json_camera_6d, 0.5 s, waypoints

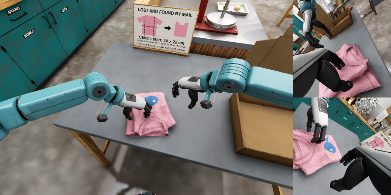R 143 9 569, 0 62 78, -63 -61 48, 60, tips 15 10 125, 21 84 126, 4 85 125. L -35 76 589, 5 61 79, -98 20 -9, 47, tips 15 -16 124, 21 -78 125, 5 -78 125. Base. Head 0 52. Camera 556, 0 -62 -79
{"right": {"position": [0.143, 0.009, 0.569], "rotation": [-0.780, 0.491, -0.388, -0.626, -0.612, 0.483], "gripper": 0.060, "thumb": [0.015, 0.010, 0.125], "index": [0.021, 0.084, 0.126], "middle": [0.004, 0.085, 0.125]}, "left": {"position": [-0.035, 0.076, 0.589], "rotation": [0.214, 0.763, -0.610, -0.976, 0.199, -0.092], "gripper": 0.047, "thumb": [0.015, -0.016, 0.124], "index": [0.021, -0.078, 0.125], "middle": [0.005, -0.078, 0.125]}, "base": [0.000, 0.000, 0.000], "head": [0.001, 0.908]}

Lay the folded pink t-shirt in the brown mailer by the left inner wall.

{"right": {"position": [0.145, 0.005, 0.572], "rotation": [-0.780, 0.492, -0.387, -0.626, -0.613, 0.482], "gripper": 0.060, "thumb": [0.015, 0.009, 0.125], "index": [0.021, 0.085, 0.126], "middle": [0.004, 0.085, 0.125]}, "left": {"position": [-0.035, 0.083, 0.598], "rotation": [0.216, 0.763, -0.609, -0.975, 0.201, -0.093], "gripper": 0.046, "thumb": [0.015, -0.018, 0.124], "index": [0.021, -0.076, 0.125], "middle": [0.005, -0.076, 0.125]}, "base": [0.000, 0.000, 0.000], "head": [0.001, 0.908]}
